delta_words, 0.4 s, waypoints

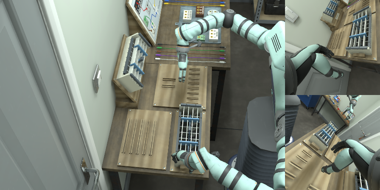R 118 1352 1258, 0 100 -1, -20 -1 -98, 60, tips 12 3 104, 18 75 105, 4 75 105. L 85 1335 752, 0 100 0, 67 0 -74, 59, tips 13 -3 104, 18 -75 106, 3 -75 106. Base. Camera 1523, -5 76 64, 100 6 0

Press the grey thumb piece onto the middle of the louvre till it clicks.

R left 1 away 11 tipaway 1 ccw 4 close 1t500500500i500501500m500500500 L right 0 open 1t500499500i500500500m500500500 B500500500
